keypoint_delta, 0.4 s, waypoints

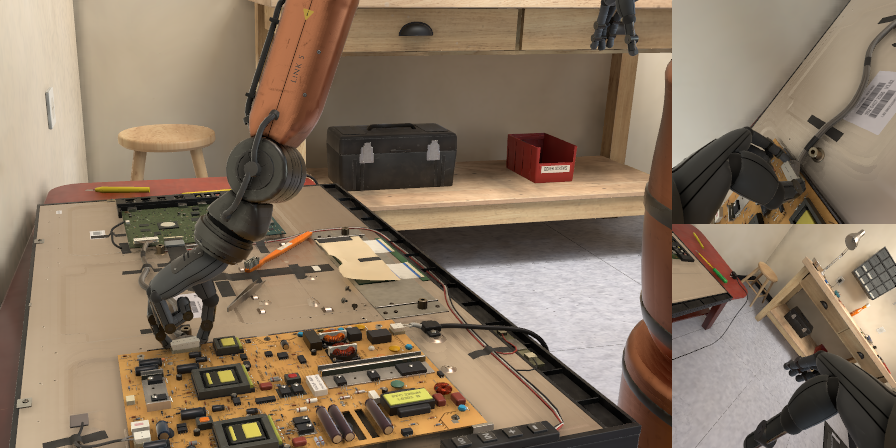R 428 105 1233, 0 100 0, -23 0 97, 81, tips 13 -10 103, 18 89 104, 3 90 105, -11 90 102. L -166 395 807, 5 100 6, 97 -7 22, 15, tips 12 -21 104, 12 -59 105, 5 -38 53, -9 -36 47. Camera 443, 0 31 95, 100 -1 0

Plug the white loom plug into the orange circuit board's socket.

R500500500 L504501499478502494507498500t499479493i504522493m500500501r500500501
